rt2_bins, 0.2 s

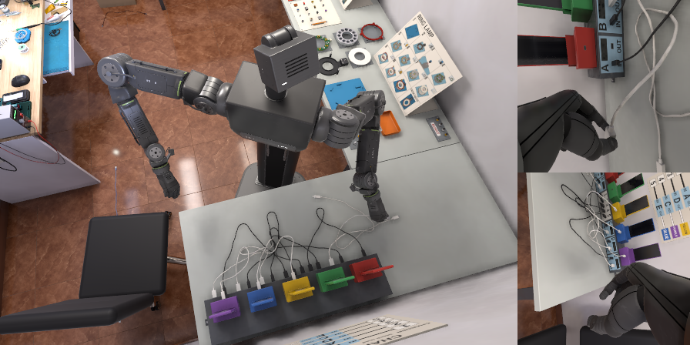R 336 -341 967, 39 -18 -90, 42 91 0, 15, tips 13 20 105, 13 59 105, 6 37 62, -8 34 55, -18 33 50. L 152 512 891, -10 70 -70, -99 -14 1, 5, tips 13 -27 104, 13 -51 106, 6 -38 53, -8 -36 47, -18 -35 43. Base. Camera 585 119 2103, -36 -12 -93, -30 95 -1

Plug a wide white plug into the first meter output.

0 128 128 128 128 128 128 206 128 128 128 128 128 128 128 128 128 128 128 128 128 128 128 143 115 128 127 128 87 255 128 128 128 128 128 128 128 128 128 128 128 128 128 128 128 128 128 128
